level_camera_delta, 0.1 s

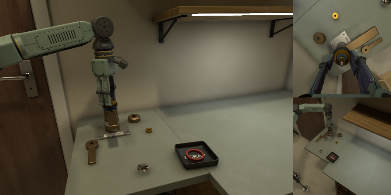R -148 203 632, 0 100 0, -33 0 -94, 45. Camera 339, -1 31 95, 100 4 0

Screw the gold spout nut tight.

R500500500501564501494
